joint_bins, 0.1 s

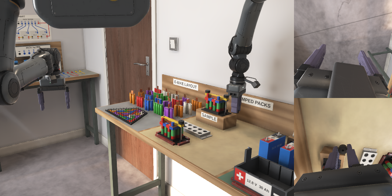R joints 34 90 -89 90 -35 0 48, 220 -620 121, 0 0 -100, -67 74 0, 25. L joints -27 7 -13 130 0 -102 15, 261 186 184, 0 0 -100, 0 -100 0, 94. Torso joints 722. Base. Camera -907 2 523, 95 -17 -27, -18 -98 -2

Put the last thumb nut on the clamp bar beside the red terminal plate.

127 128 131 137 126 121 89 40 128 128 128 128 128 128 128 255 128 128 128 128
